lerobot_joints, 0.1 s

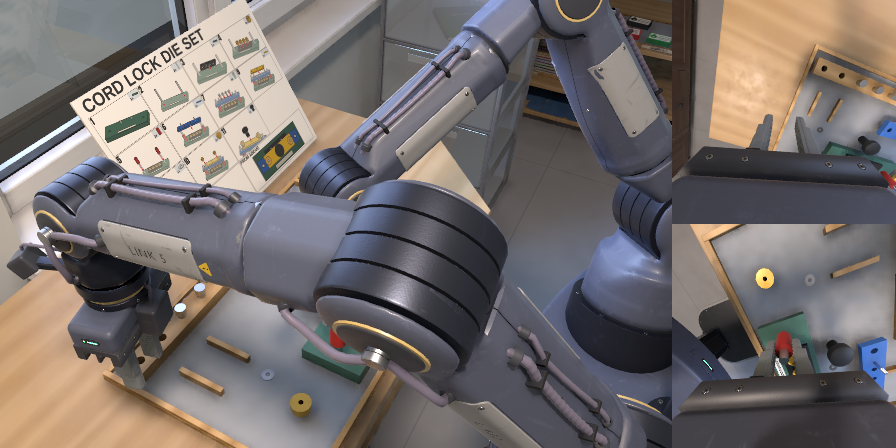R joints -35 46 12 91 -26 61 -14, 395 91 89, 0 0 -100, 96 -26 0, 23. L joints 4 30 2 76 -22 75 18, 530 293 161, 0 0 -100, 24 -97 0, 32. Torso joints 425. Base. Camera 147 561 740, 35 -65 -67, -88 -47 0
{"right_j1.pos": -35.1, "right_j2.pos": 46.4, "right_j3.pos": 12.0, "right_j4.pos": 90.6, "right_j5.pos": -26.3, "right_j6.pos": 61.0, "right_j7.pos": -13.9, "right_grip.pos": 21, "left_j1.pos": 3.9, "left_j2.pos": 29.8, "left_j3.pos": 2.1, "left_j4.pos": 76.0, "left_j5.pos": -22.0, "left_j6.pos": 74.6, "left_j7.pos": 17.9, "left_grip.pos": 29, "t1.pos": 425.3, "forward.pos": 0.0, "left.pos": 0.0, "turn_left.pos": 0.0}

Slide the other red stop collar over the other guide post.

{"right_j1.pos": -34.8, "right_j2.pos": 47.8, "right_j3.pos": 11.4, "right_j4.pos": 91.7, "right_j5.pos": -27.1, "right_j6.pos": 58.5, "right_j7.pos": -13.4, "right_grip.pos": 0, "left_j1.pos": 3.9, "left_j2.pos": 29.8, "left_j3.pos": 2.1, "left_j4.pos": 76.0, "left_j5.pos": -22.0, "left_j6.pos": 74.6, "left_j7.pos": 17.9, "left_grip.pos": 29, "t1.pos": 425.4, "forward.pos": 0.1, "left.pos": 0.2, "turn_left.pos": 0.0}
